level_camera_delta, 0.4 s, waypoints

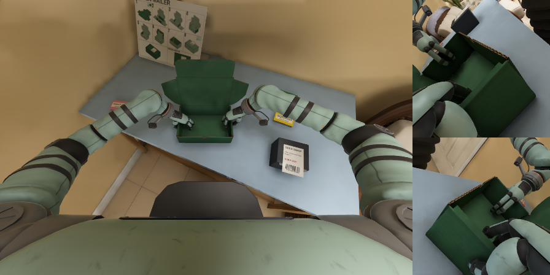R 111 548 321, 0 100 0, -100 0 1, 3, tips 14 33 101, 24 48 102, 3 49 102. L -109 574 320, -4 100 0, -100 -4 1, 48, tips 12 -10 104, 17 -71 106, 3 -69 106. Base. Head 0 57. Camera 1340, 0 91 42, 100 0 0

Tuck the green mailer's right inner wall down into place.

R504512498500499500497t504528483i493485493m500497498 L500504500500500502488t501492500i500503500m501503500 B500500500 E501500
